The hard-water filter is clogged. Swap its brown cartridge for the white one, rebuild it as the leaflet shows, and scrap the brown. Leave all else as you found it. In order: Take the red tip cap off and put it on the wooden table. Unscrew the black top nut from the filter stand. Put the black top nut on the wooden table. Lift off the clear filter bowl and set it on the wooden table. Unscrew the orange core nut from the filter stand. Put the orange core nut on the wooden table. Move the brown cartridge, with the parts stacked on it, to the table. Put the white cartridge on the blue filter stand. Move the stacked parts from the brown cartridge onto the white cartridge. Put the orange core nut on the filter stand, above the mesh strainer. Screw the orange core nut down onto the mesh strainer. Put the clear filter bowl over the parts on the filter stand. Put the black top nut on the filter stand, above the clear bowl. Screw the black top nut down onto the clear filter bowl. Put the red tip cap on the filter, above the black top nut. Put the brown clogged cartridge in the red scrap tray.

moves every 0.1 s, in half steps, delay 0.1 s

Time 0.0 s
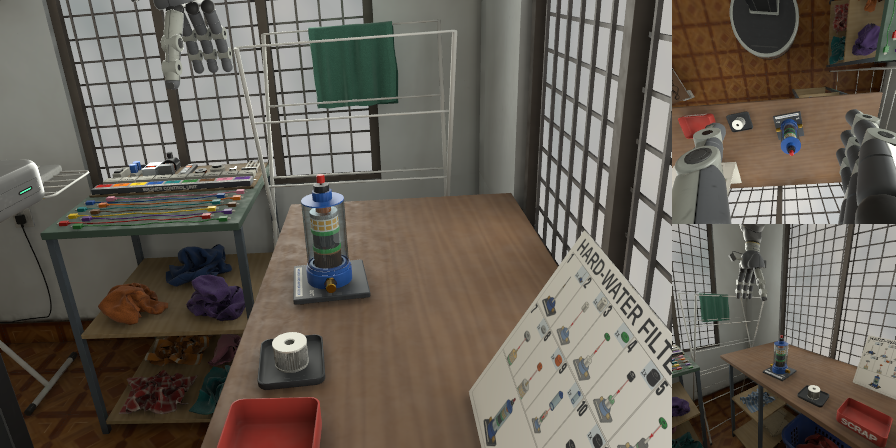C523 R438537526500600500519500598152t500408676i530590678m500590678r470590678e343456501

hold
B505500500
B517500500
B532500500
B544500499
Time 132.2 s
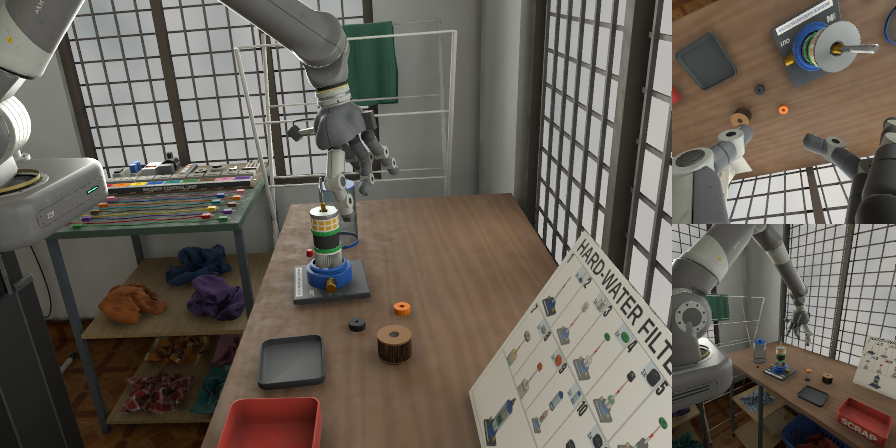C523 R512602500513599493545500589063t500448676i530624657m500534662r470625657e423482503

R551600480506524510500t500512485
R545604481507522507500t500511488m500498499
R537604484509520506500t500505500i500498501m500495499r500499501
R527602487508516505500t500495505i500500499m500499500r500500499
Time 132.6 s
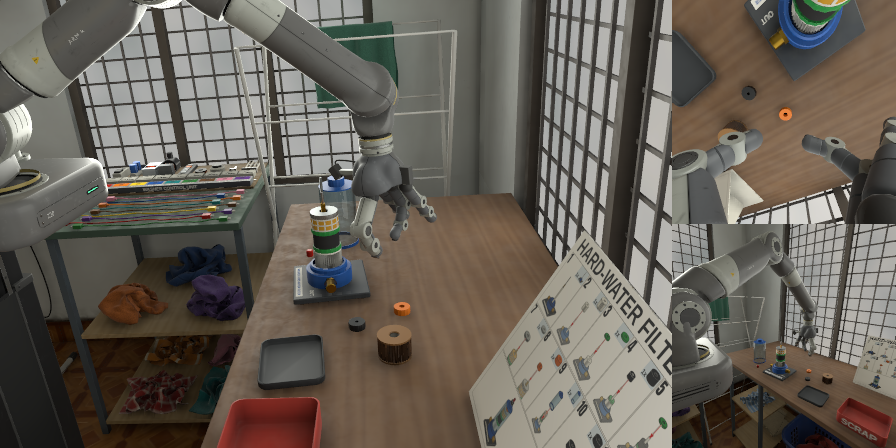C523 R523625495503600497561501579044t500464661i530624657m500532660r470625657e439504500

R521596492504514502500t500498500i500501499
R511574495503508501500t500502494r500501499
R504548500502504499500t500505494
R502522499t500500499m500499500
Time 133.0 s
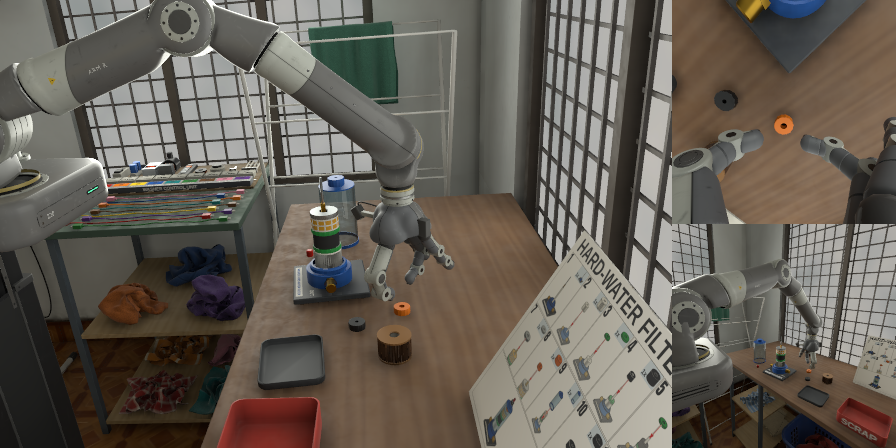C523 R526643494499600500568501574044t500464660i530625657m500531660r470621660e446518498

Rt500501500i500496504m500495498r500501499
Rt500499500i500500501m500499500r500503498
Rt500502498i500498502m500497499r500501499
R500504500t500502499i500501499m500504501r500503497
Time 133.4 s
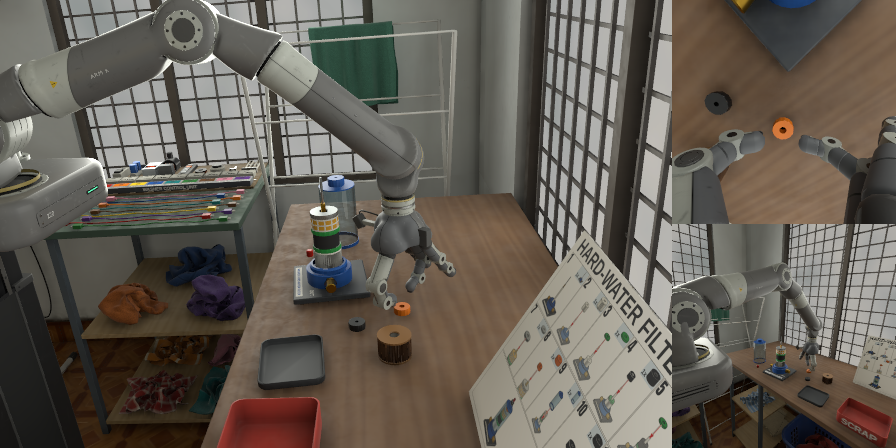C523 R526645494500600500568500573041t500464659i530624658m500528659r470622659e446519498

R500520500
R500536500i500502498e510528505
R502536499e509528506
R500526500i500503497
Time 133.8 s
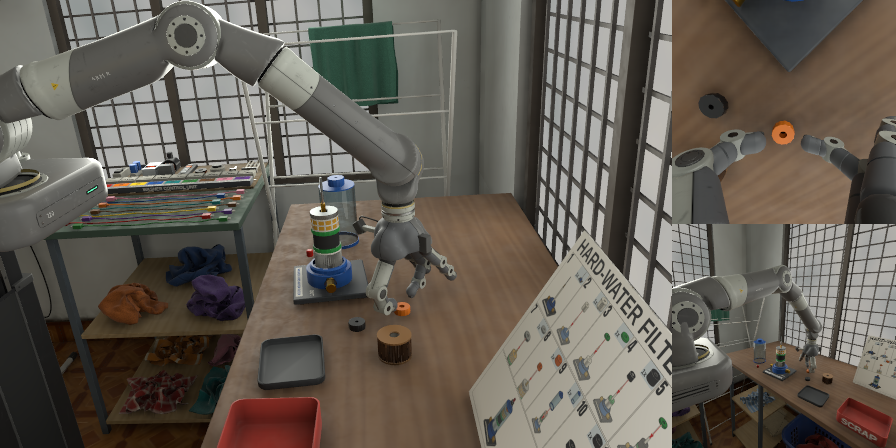C523 R527650494500600500568500573042t500466658i530622659m500531660r470625657e447523499

R499512498
hold
R500500500
hold
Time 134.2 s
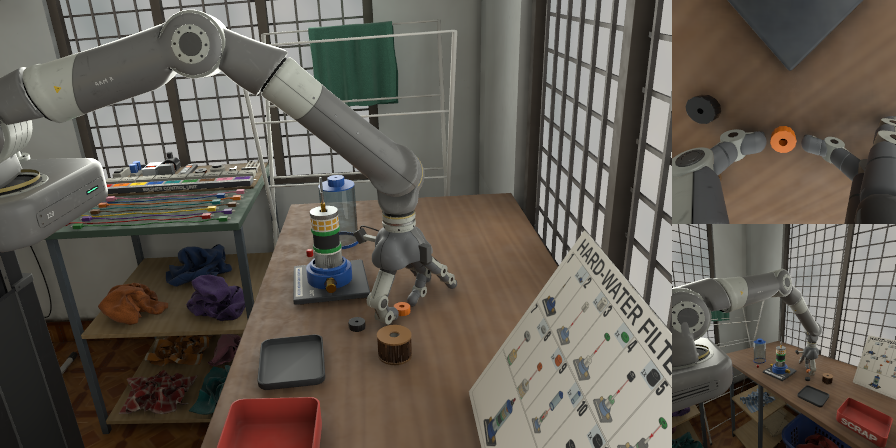C523 R527653493500600500568500573042t500466658i530622659m500532660r470625657e448524499

Rt500505500i500502498m500496500
Rt500506500m500495500
hold
Rt500504500m500495500
Rm500495500
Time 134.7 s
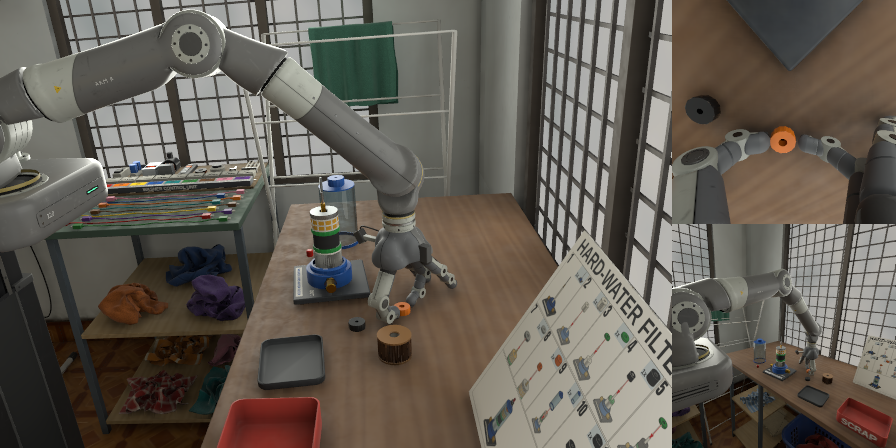C523 R527653493500600500568500573031t500472658i530621660m500526660r470625657e448524499

Rt500503500
Rm500495500
Rt500499499m500498499r500499501
Rt500501498i500501499m500496498r500496504
Rt500503498i500496503m500494497r500493506
Rt500504498i500493506r500493506
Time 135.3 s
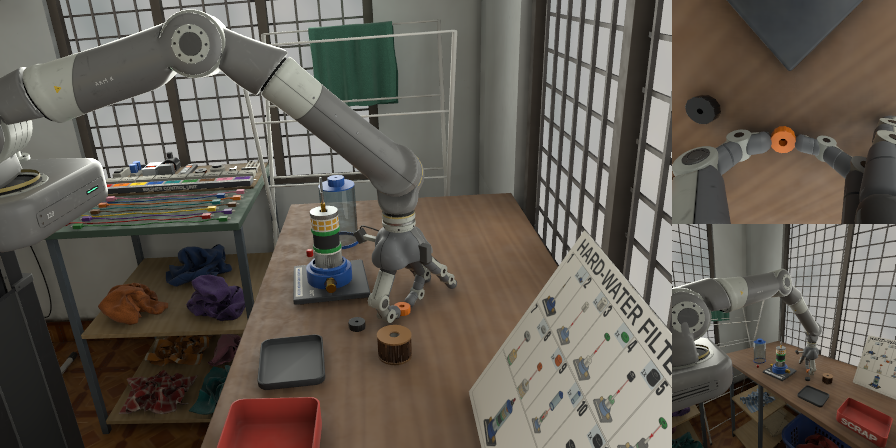C523 R527653493500600500568500573027t500473658i530620661m500522659r470623659e448524499

R500494500t500505498i500492506m500493497r500492506
R499488498i500493505r500492506
R499476498i500493505r500492506
R500468500i500493504r500492505
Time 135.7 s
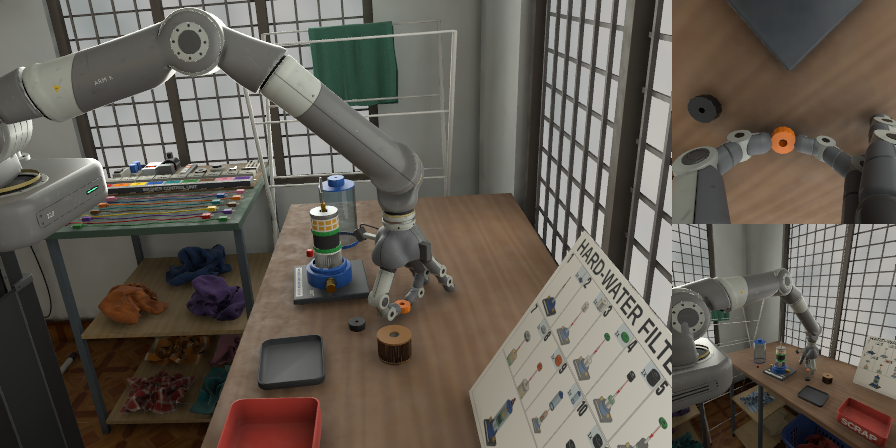C523 R527651493500600500568500573025t500474657i530612668m500522659r470613667e447522498

R498466501i500494504r500492505
R498472501501500502500i500495503r500494504
R502484499i500495503r500494503
hold
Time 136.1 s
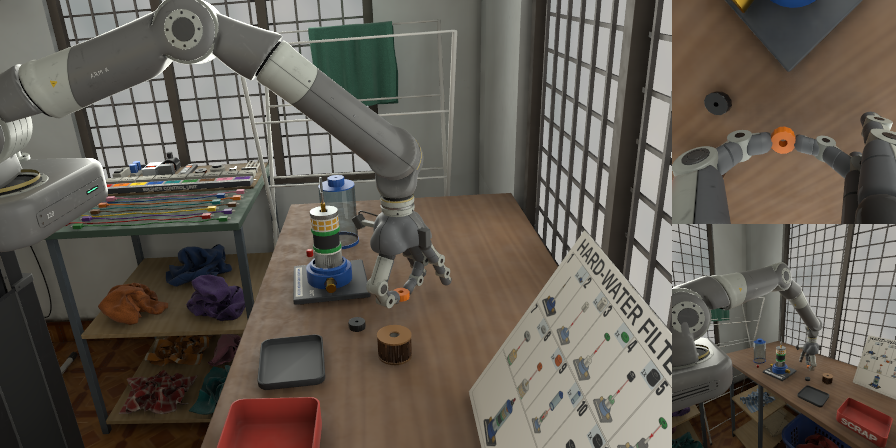C523 R526644494500600500568500573025t500474657i530605672m500522659r470604672e446518498

R500500500
Rt500504499i500498501m500493497r500496502
hold
Rr500496502
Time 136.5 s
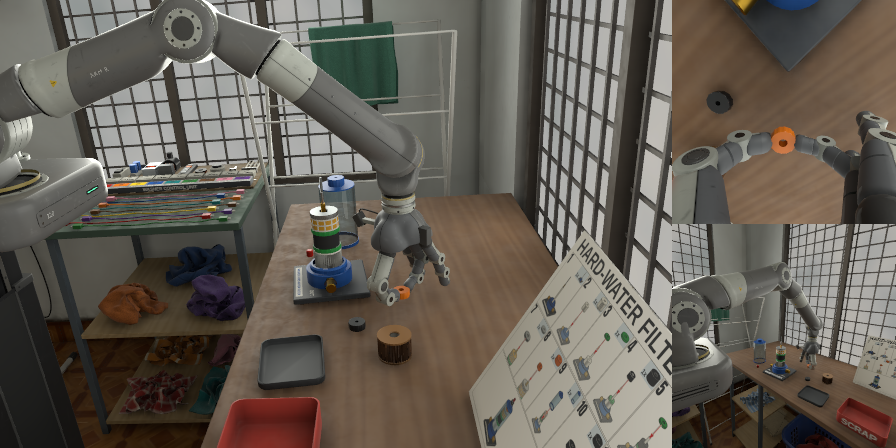C523 R526644493500600500568500573025t500474657i530601674m500522659r470598675e446518498

R497484502500494500500t500506498i500499500m500490496
R493456507500484500500t500507498m500489496
R485426514500470500500i500498501m500488495r500498500
R473404524500454500500i500497501
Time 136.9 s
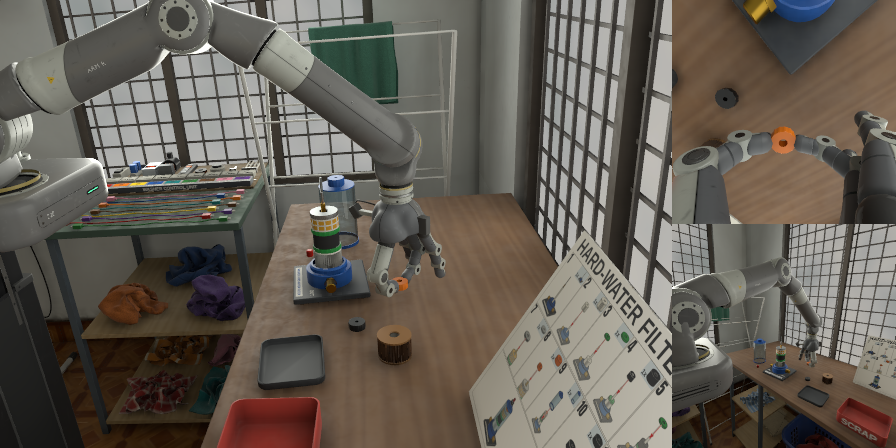C523 R525635495500600500558500581024t500474658i530600674m500522659r470595676e443511498

R465394531500444500500
R460392535500438500500
R455396541499434503500t500507497i500498501
R451400545499432503500
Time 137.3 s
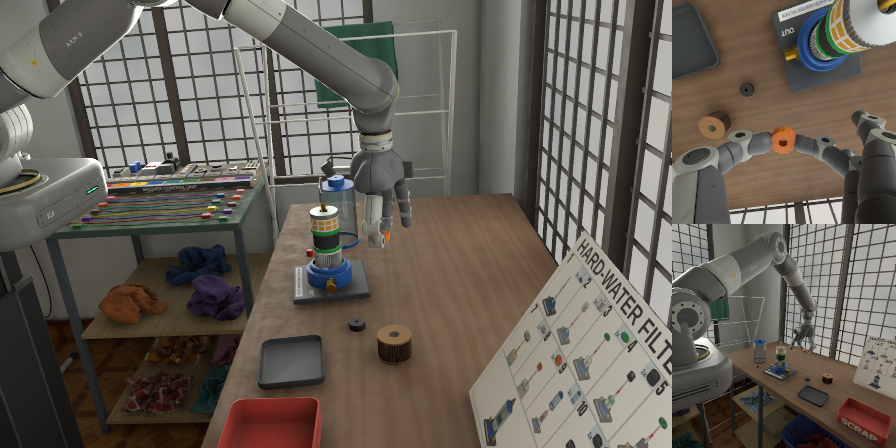C523 R516612503501600500515499599024t500474658i530596676m500521659r470594676e431491497

R443408553499430503500
R433420559499426503500
R428434565499428503500e440444510
R427450568499434503500
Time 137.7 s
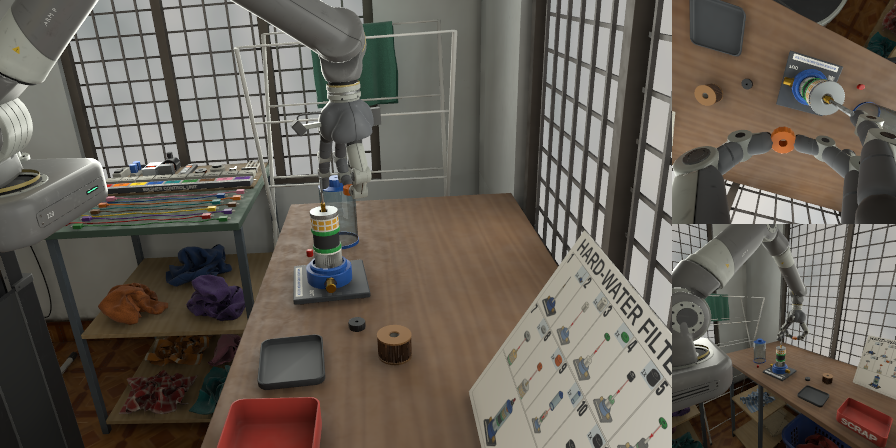C523 R502594516501600500460500592024t500474658i530595676m500521659r470594676e418476498

R437466561499444503500
R454482543501462502500
R473494524501478502500
R489504509
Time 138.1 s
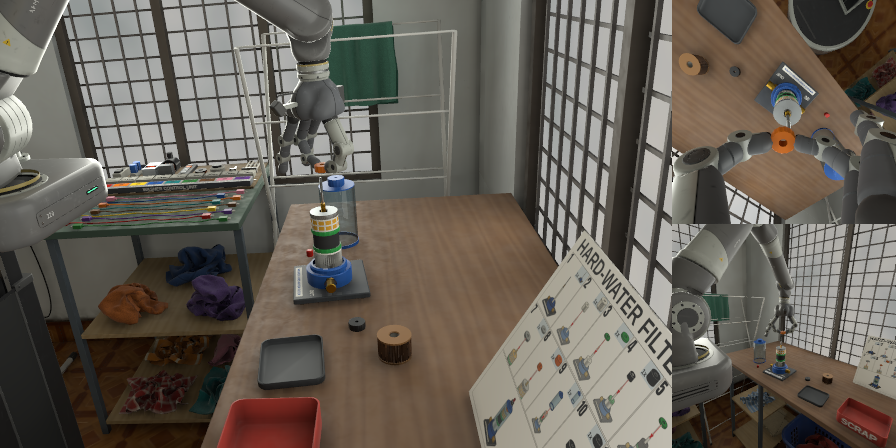C523 R492589526501600500434500575024t500474658i530595676m500521659r470594676e410471499

R497510502
R500510500
hold
hold
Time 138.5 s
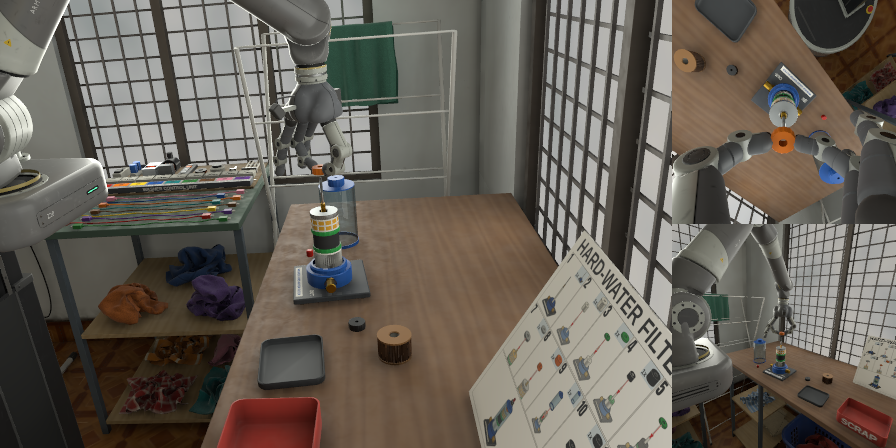C523 R492590526500600500434500575024t500474658i530595676m500521659r470594676e411471499

R500500500
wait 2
R500504500500468500500
R500510500500442500500
R500518500500458500500
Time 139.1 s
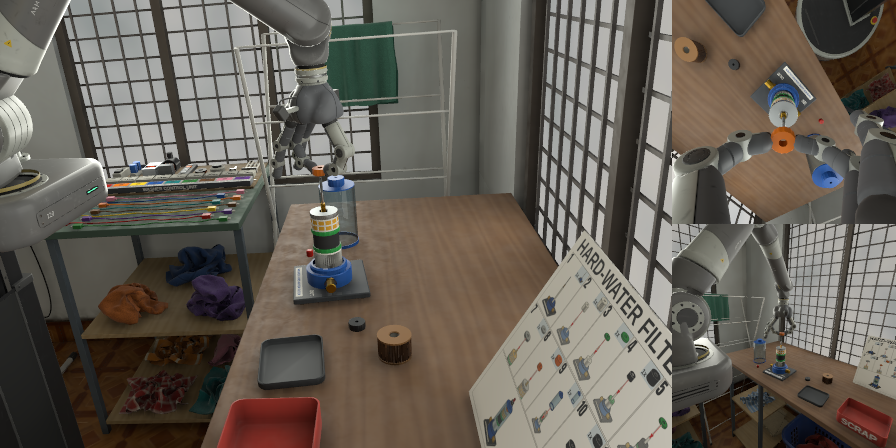C523 R492592526500600500419500558024t500474658i530595676m500521659r470594676e412472498

R498526501500484500500
R498540501500496500500
R500552500
R499550498
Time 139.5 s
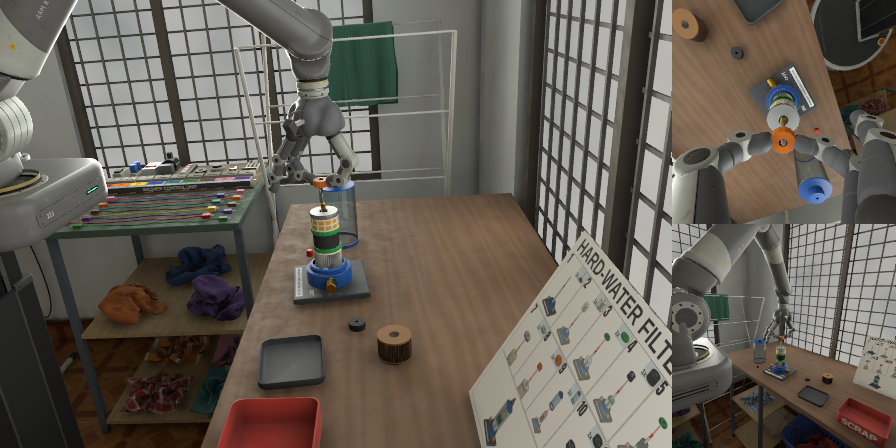C523 R492600526499600500414500551024t500474658i530595676m500521659r470594676e416475497

R499538498
R500528500
R500522500
R500518500
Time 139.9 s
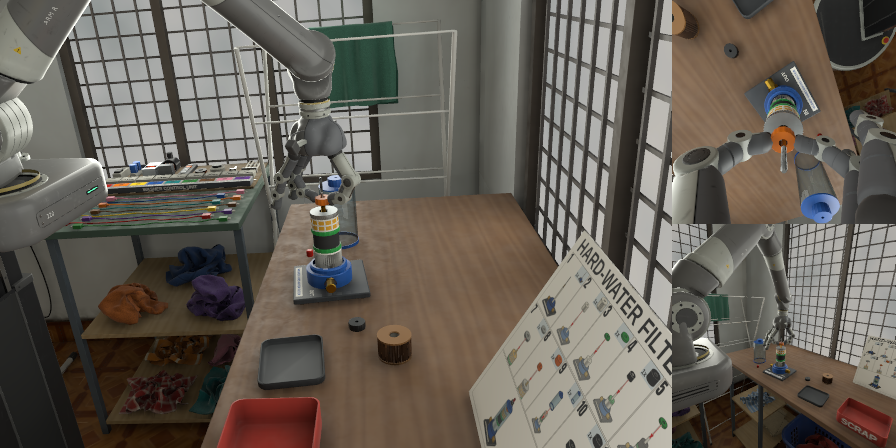C523 R492607526499600500414499552024t500474658i530595676m500521659r470594676e419478498

R500516500
hold
hold
hold
R500502500500546500500
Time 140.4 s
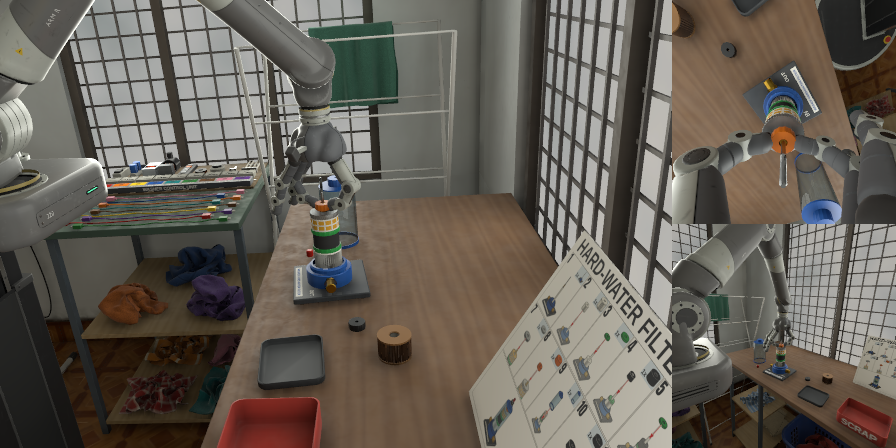C523 R491609526500600500414500552024t500474657i530595676m500522659r470594676e420478498

R500502500500594500500e492496536
R500502500500610500500
R500502500500610500500
R500502500500610500500
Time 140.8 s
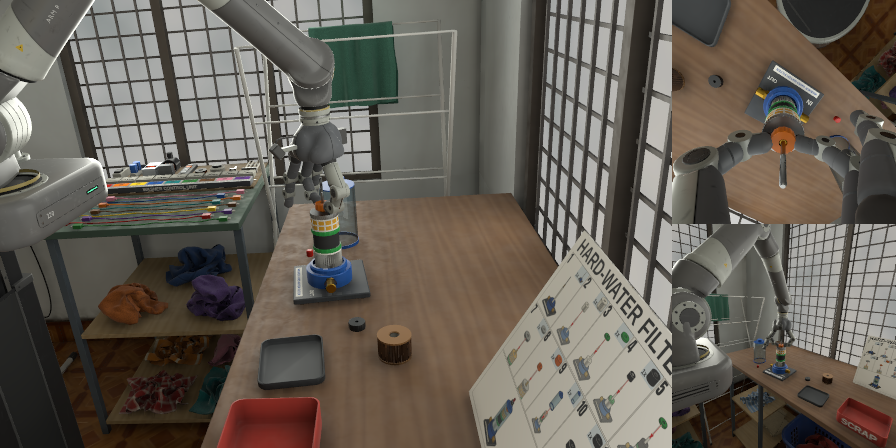C523 R492610526500600501466500594024t500474657i530595676m500521659r470594676e418478505

R500502500498610501500
R498502501498608501500
R498502501500608500500
R498502501500610500500
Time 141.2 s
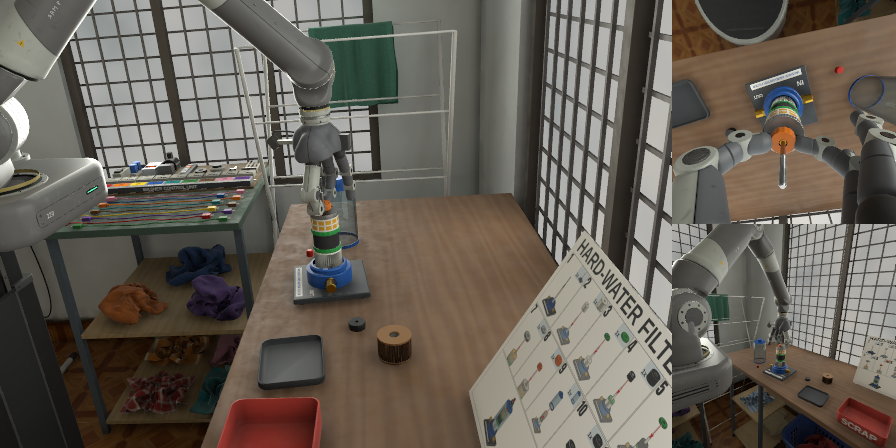C523 R492610526500600500549500587024t500474657i530595676m500521659r470594676e416478513

R498502501500610500500e490506544
R498502501500610500500
R499502503500612500500
R499502503500614500500
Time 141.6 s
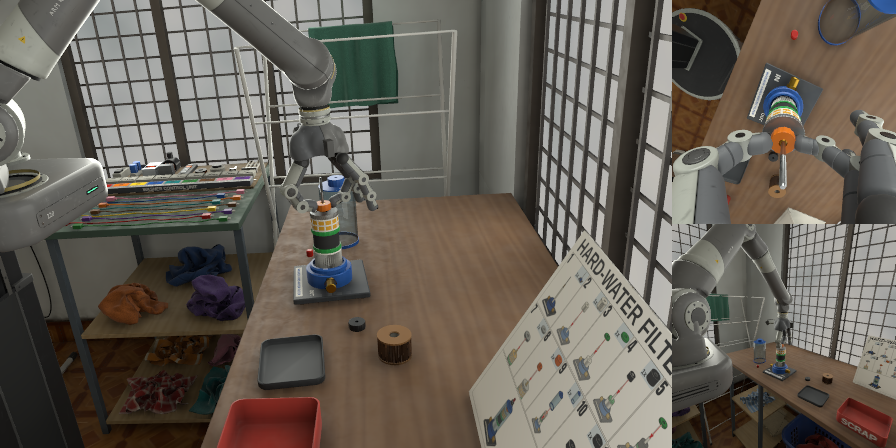C523 R492610526500600500598500520024t500474657i530595676m500521659r470594676e414479522

R498502504500614500500
R499502503500614500500
R500502504500614500500e490518551
R500502504500614500500
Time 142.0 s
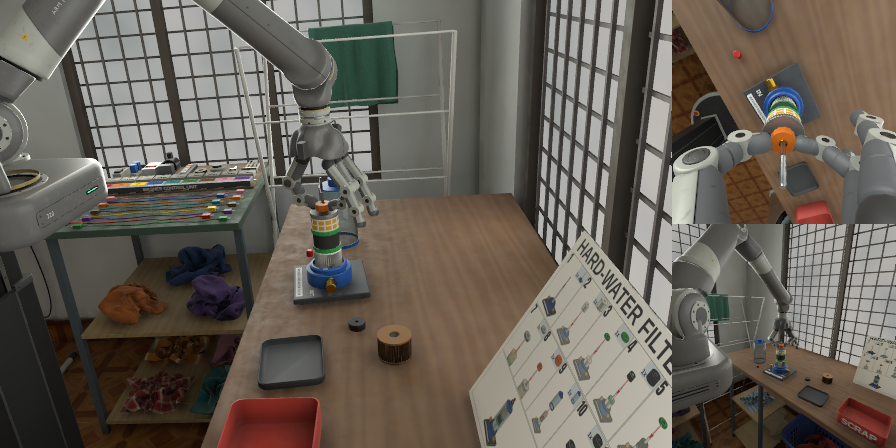C523 R492610526500600500577500436024t500474657i530595676m500521659r470594676e412482531

R500502504500616500500
R500502504500616500500
R500502504500614500500
R502502503500614500500e489536554
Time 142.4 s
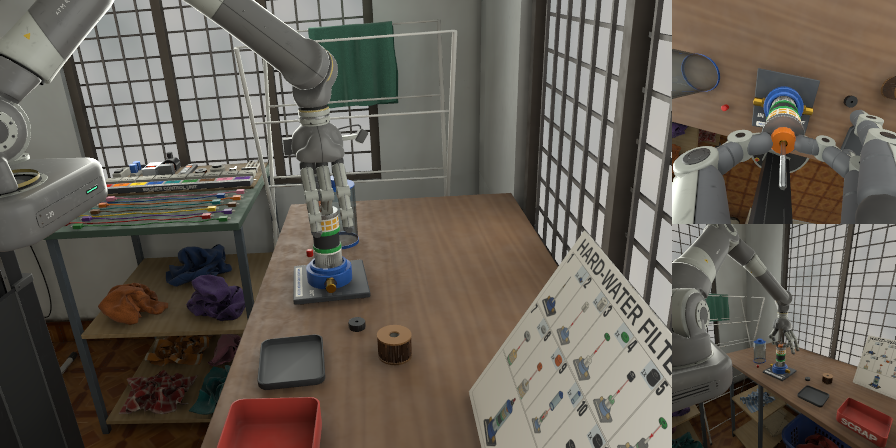C523 R491610526500600500497500400024t500474657i530595676m500522659r470594676e410487542

R502502503500614500500
R502502503500614500500
R502502503501614502500
R502502503501588502500
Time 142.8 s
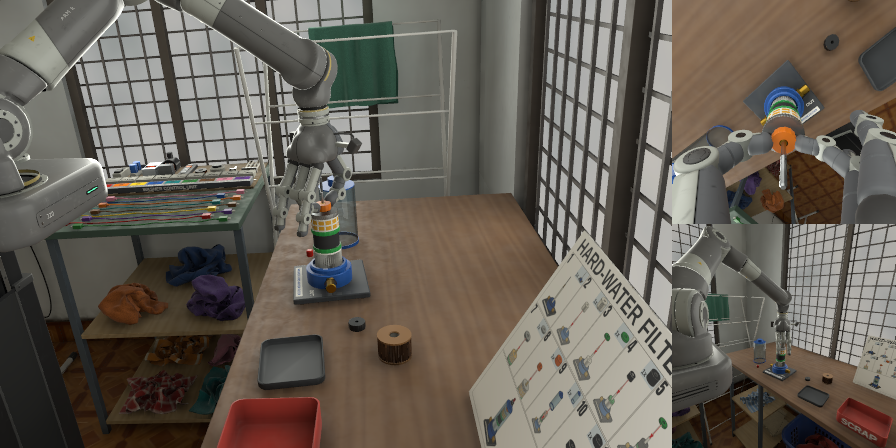C523 R491610526500600500420500439024t500475657i530595676m500522659r470594676e408495553

R504502502500540500500
hold
hold
R501502502t500504499m500490496
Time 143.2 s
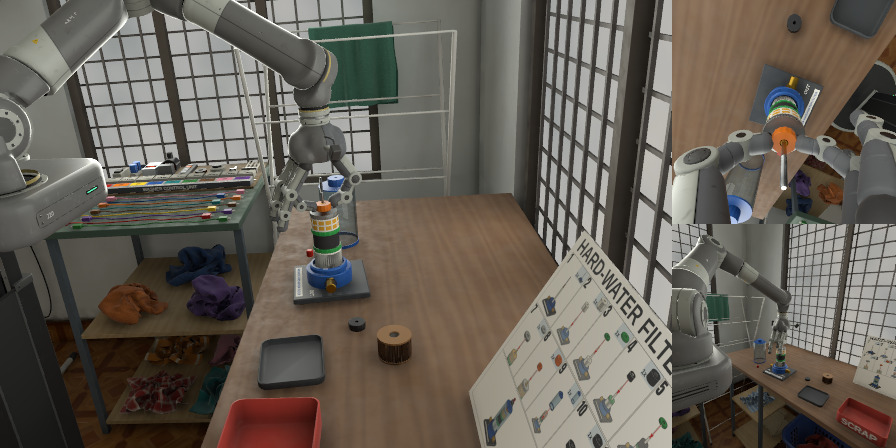C523 R491610526500600500406500465024t500475657i530595676m500522659r470594676e407497555

Rt500501500m500496499
Rt500499500m500501500
R501502502498492501500t500498500m500502500
R501502502498452501500t500496500m500502500
R500502500500408500500m500502500
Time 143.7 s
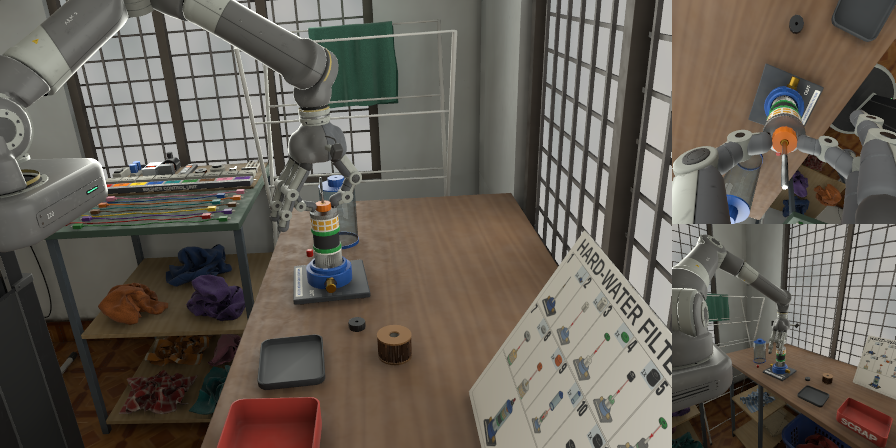C523 R491610527500600499413500451030t500473658i530595676m500526660r470594676e408496554

R501500497500390500500t500498500i500502499r500502499
R501498497500388500500e510466456
R500498500501390502500i500505498r500505498
R500500500501390502500i500516491r500514493
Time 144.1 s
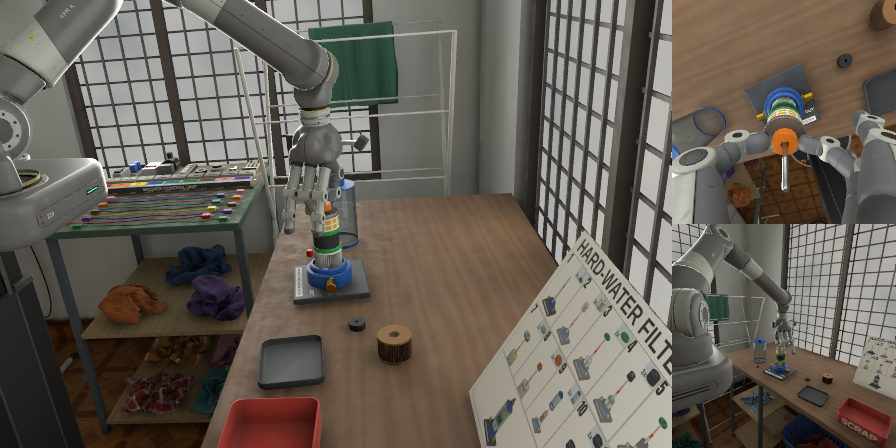C523 R491610526500600500481500402033t500471658i530597675m500527660r470597675e410488543

R502500499500390500500i500516490r500514492
R500498500500390500500r500512493
R498498501500390500500i500510493r500512492
R500498500502390499500i500509493r500511493
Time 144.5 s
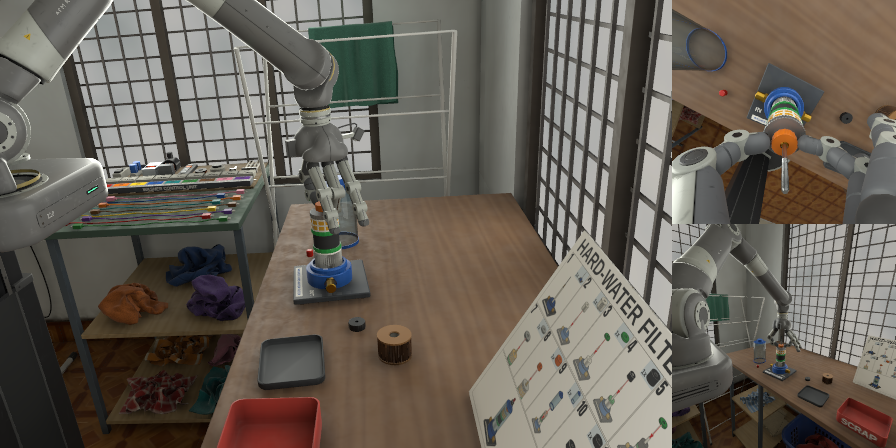C523 R492610526500600499562499422033t500471658i530614665m500527660r470614666e412482532

R499500498501392502500i500508494r500508494e510486460
R499500498500392500500i500505496r500505496
R501500502500390500500i500504497r500504497
R500498500500390500500r500503497
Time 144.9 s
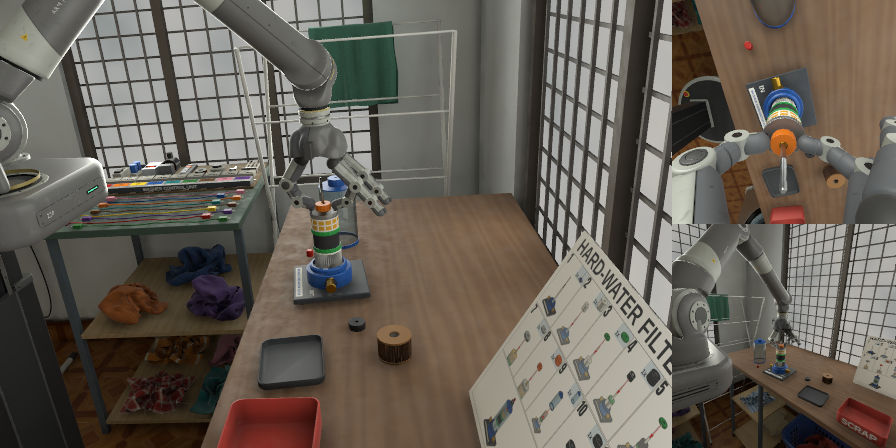C523 R492610526500600500600500496033t500471658i530623659m500527660r470623659e414479523

R501500497500390500500
R501500497500390500500r500502498
R500500500500390500500r500505496e508498469
R500498500501392502500
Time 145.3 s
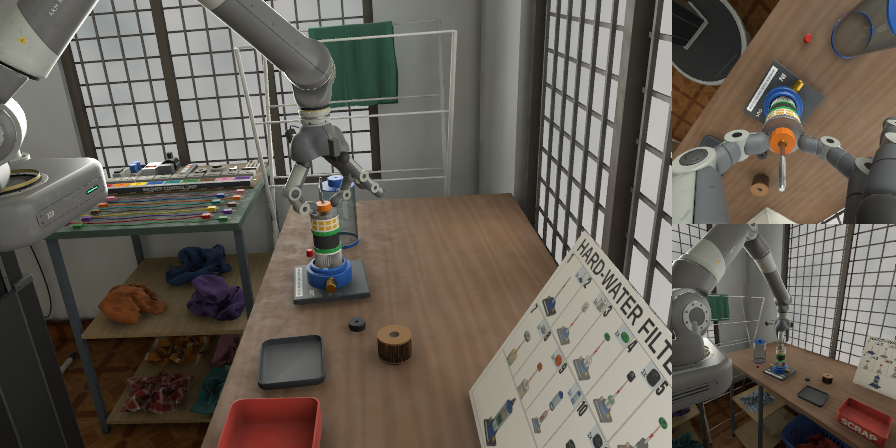C523 R492610526501600500567499574033t500471658i530624658m500527660r470622659e416478514

R500500500498392501500r500502498
R502500499500390500500
R500500500500390500500i500501499
R500500500500390500500
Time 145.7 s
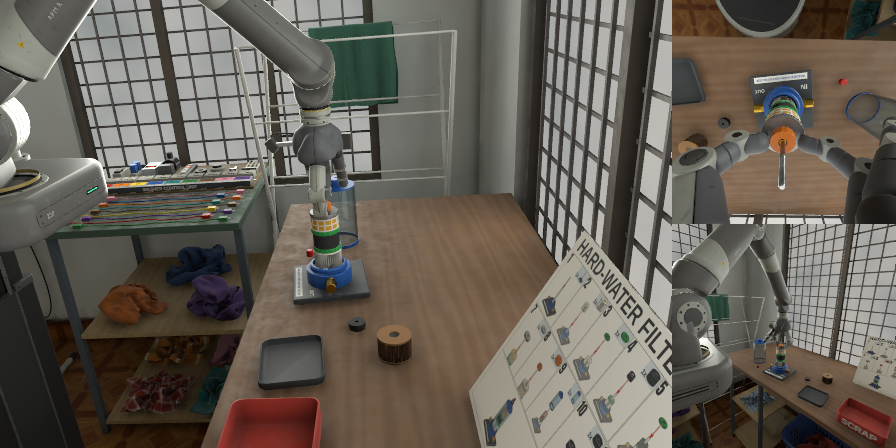C523 R492610526500600500488500599033t500471658i530624657m500527660r470624657e418478506

R500500500500392500500
R500500500500398500500
R500500500500438500500
R500500500
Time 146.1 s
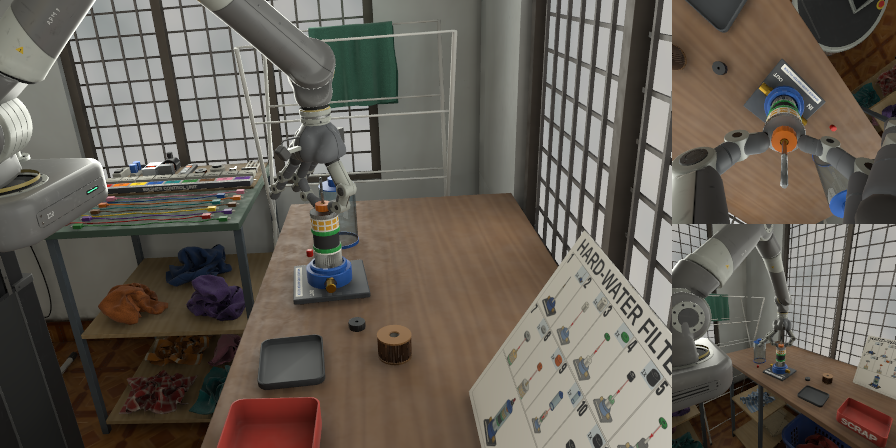C523 R492610526500600500427500568033t500471658i530625657m500527660r470624657e420478499

hold
R500500500500500500500
hold
hold
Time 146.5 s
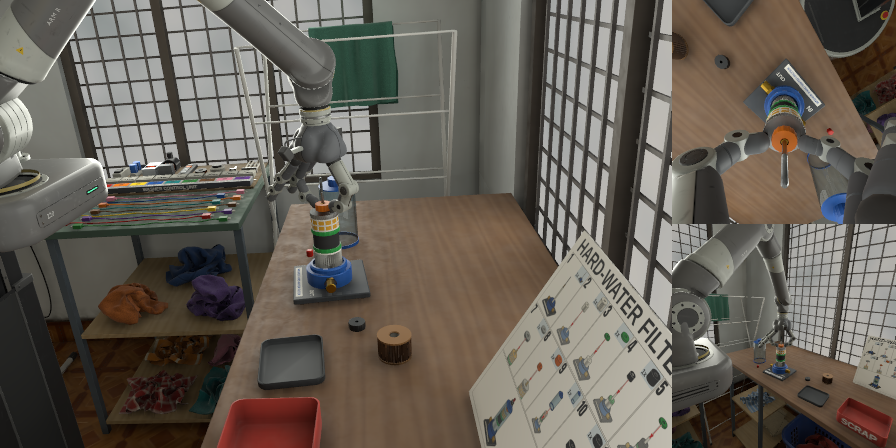C523 R492610526500600500426500567033t500471658i530625657m500527660r470624657e420478499

Rt500504500m500496500
Rt500505500m500495500
Rm500499500
R499500498500508500500t500499500m500499500e498498508
R499500498501548502500t500501499i500497503m500494498r500498502e495498522
